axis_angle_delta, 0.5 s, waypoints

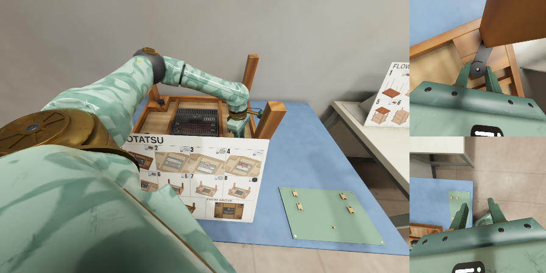R 552 -392 356, 20 -4 -98, -49 -87 -6, 45. L 547 237 73, 5 -26 -96, -98 -20 0, 33. Base. Head 48 50. Camera 174 57 545, 43 48 -77, 74 -67 0

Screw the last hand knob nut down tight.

right position: -0.1 0.0 0.1
left position: 0.2 -0.1 0.0; rotation: 0.00 -0.01 -1.00 69.8; gripper: 2.7
base: 0.0 0.0 0.0
